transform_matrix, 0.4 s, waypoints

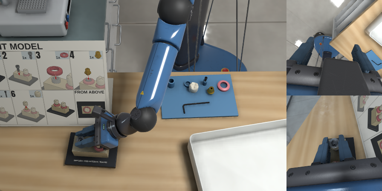R 305 -792 89, -43 -72 -54, -86 51 0, 23. L 637 0 268, 0 0 -100, 0 -100 0, 94. Base. Camera 750 -855 1039, -42 28 -86, 56 83 -1
right matrix: -0.278 -0.857 -0.434 0.305 -0.459 0.515 -0.724 -0.792 0.844 -0.002 -0.536 0.089; gripper: 0.023
left matrix: 1.000 0.000 0.001 0.637 0.000 -1.000 -0.001 0.000 0.001 0.001 -1.000 0.268; gripper: 0.094
base: 0.000 0.000 0.000

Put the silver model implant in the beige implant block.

right matrix: -0.272 -0.858 -0.437 0.305 -0.457 0.514 -0.726 -0.792 0.847 0.002 -0.531 0.085; gripper: 0.000
left matrix: 1.000 0.000 0.000 0.638 0.000 -1.000 0.001 -0.002 0.000 -0.001 -1.000 0.267
base: 0.000 0.000 0.001
